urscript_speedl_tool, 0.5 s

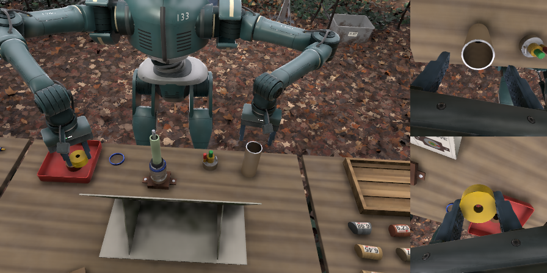R -329 673 539, 2 100 0, -86 1 -51, 42. L 188 700 655, 1 100 1, -98 0 21, 78. Base. Camera 1633, 3 73 69, 100 -4 0

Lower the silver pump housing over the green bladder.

speedl(in_tool([0.021, -0.155, -0.158, 0.00, 0.00, 0.00]), a=5) # right
rq_move(181) # right
speedl(in_tool([0.000, 0.000, 0.000, 0.00, 0.00, 0.00]), a=5) # left
rq_move(73) # left
set_base([0.000, 0.000, 0.000])
